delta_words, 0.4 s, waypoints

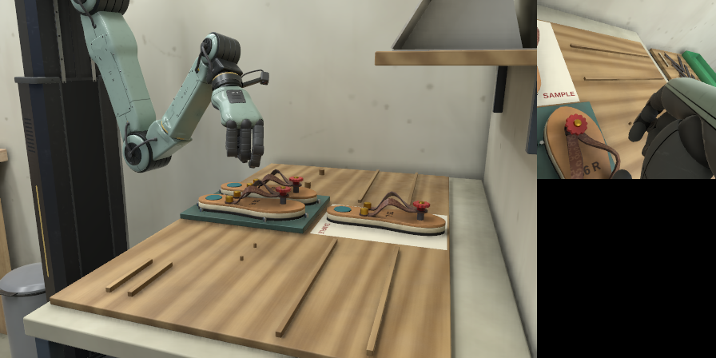R -45 216 951, 0 100 0, 33 0 -94, 23, tips 22 27 129, 22 85 130, 8 53 88, -13 49 76. Base. Camera 343, 0 25 97, 100 0 0

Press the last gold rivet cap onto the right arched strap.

R left 20 up 23 away 33 ccw 15 open 1t500499500i500500500m500500501r500499503 B500500500
